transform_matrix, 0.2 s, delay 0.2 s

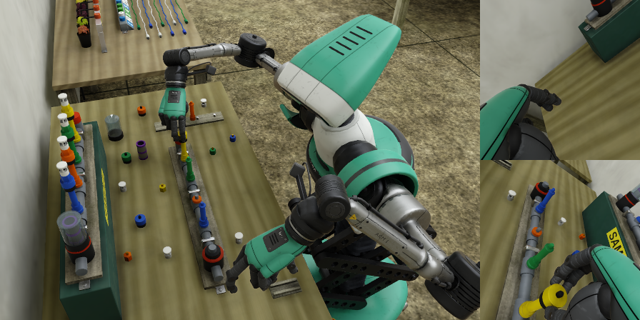R 499 -220 148, 1 4 -100, 34 94 4, 22, tips 15 28 124, 24 66 125, 5 64 125, -10 43 56, -22 42 51. L 443 399 274, 0 0 -100, -100 0 0, 96, tips 15 12 123, 24 -105 124, 6 -106 125, -10 -40 66, -21 -39 59. Base. Camera 612 865 1001, -19 -72 -67, -96 27 -1
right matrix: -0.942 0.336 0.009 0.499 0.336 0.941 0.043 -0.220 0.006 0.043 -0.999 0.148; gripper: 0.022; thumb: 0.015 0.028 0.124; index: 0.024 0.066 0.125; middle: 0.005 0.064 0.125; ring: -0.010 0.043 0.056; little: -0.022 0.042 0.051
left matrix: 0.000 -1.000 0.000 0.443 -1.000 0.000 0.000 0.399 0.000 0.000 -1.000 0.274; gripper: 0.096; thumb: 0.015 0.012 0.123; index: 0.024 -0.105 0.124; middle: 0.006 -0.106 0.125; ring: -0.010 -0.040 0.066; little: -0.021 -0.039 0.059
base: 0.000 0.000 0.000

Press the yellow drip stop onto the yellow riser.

right matrix: -0.941 0.337 0.010 0.500 0.338 0.940 0.042 -0.221 0.005 0.043 -0.999 0.167; gripper: 0.028; thumb: 0.015 0.024 0.124; index: 0.023 0.070 0.125; middle: 0.005 0.066 0.125
left matrix: 0.000 -1.000 0.000 0.443 -1.000 0.000 0.000 0.399 0.000 0.000 -1.000 0.273; index: 0.023 -0.106 0.124
